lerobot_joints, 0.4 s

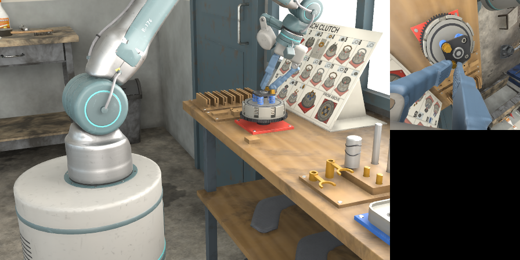R joints 1 33 84 19 79 -50, 572 69 105, -26 32 -91, -62 67 42, 8. Torso joints 84. Base. Camera -291 -1059 437, 46 83 -31, 87 -49 -3
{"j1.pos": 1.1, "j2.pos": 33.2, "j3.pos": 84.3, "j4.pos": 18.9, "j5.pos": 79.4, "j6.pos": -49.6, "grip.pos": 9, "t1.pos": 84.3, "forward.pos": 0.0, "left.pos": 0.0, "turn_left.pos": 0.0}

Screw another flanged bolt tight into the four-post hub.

{"j1.pos": 1.9, "j2.pos": 32.3, "j3.pos": 87.2, "j4.pos": 20.9, "j5.pos": 75.7, "j6.pos": -44.2, "grip.pos": 0, "t1.pos": 83.9, "forward.pos": 0.0, "left.pos": 0.0, "turn_left.pos": 0.0}
